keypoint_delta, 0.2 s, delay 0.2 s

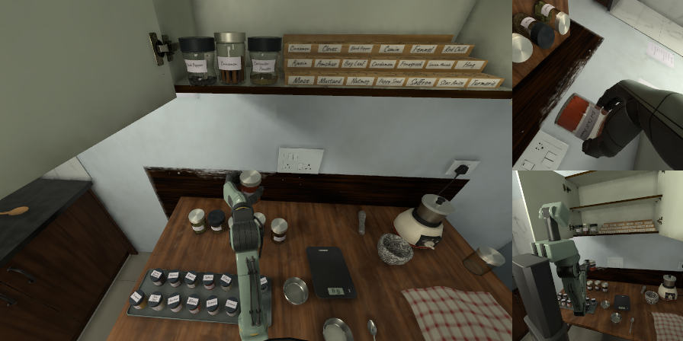R -25 484 528, 48 17 86, -87 0 49, 69, tips 20 11 149, 27 99 150, 5 100 150, -16 100 145. Base. Head 24 38. Camera 879, 0 62 79, 100 0 0

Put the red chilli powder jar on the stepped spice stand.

R585453491492500503520500492t499532496i499482498m501490498r500495500 B500500500
